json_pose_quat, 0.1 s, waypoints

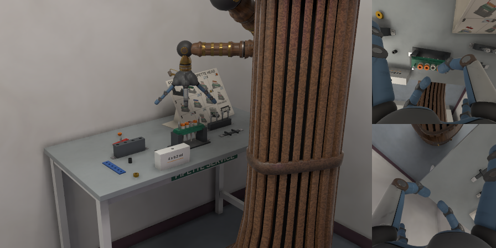R 470 -207 169, 0 0 -100, 91 42 0, 32, tips 0 -25 163, 146 0 157, 0 26 163, -146 0 157. L 463 310 203, 0 0 -100, 98 -21 0, 31, tips 0 25 162, 145 0 158, 0 -26 163, -144 0 159. Base. Camera -1631 800 909, 91 -21 -35, -23 -97 -1
{"right": {"position": [0.470, -0.207, 0.169], "rotation": [0.002, 0.539, 0.842, -0.001], "gripper": 0.032, "thumb": [0.000, -0.025, 0.163], "index": [0.146, 0.000, 0.157], "middle": [0.000, 0.026, 0.163], "ring": [-0.146, 0.000, 0.157]}, "left": {"position": [0.463, 0.310, 0.203], "rotation": [0.002, 0.779, 0.628, 0.001], "gripper": 0.031, "thumb": [0.000, 0.025, 0.162], "index": [0.145, 0.000, 0.158], "middle": [0.000, -0.026, 0.163], "ring": [-0.144, 0.000, 0.159]}, "base": [0.000, 0.000, 0.000]}

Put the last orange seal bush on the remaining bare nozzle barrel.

{"right": {"position": [0.470, -0.206, 0.169], "rotation": [-0.001, 0.540, 0.842, 0.002], "gripper": 0.031, "index": [0.145, 0.000, 0.158], "ring": [-0.147, 0.000, 0.157]}, "left": {"position": [0.511, 0.395, 0.173], "rotation": [0.002, 0.925, 0.380, 0.001], "gripper": 0.032, "index": [0.145, 0.000, 0.159], "ring": [-0.145, 0.000, 0.158]}}
